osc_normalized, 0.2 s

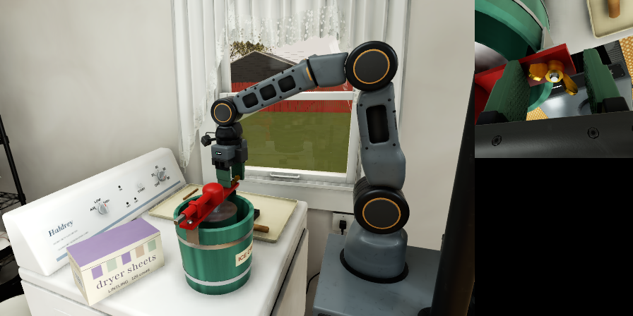R 452 20 225, 0 0 -100, -21 -98 0, 54. Base. Camera 138 698 525, 38 -87 -31, -92 -39 -4

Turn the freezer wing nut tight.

[-0.002, 0.002, -0.002, 0.000, 0.002, -0.262, 0.71, 0.000, 0.000, 0.000]
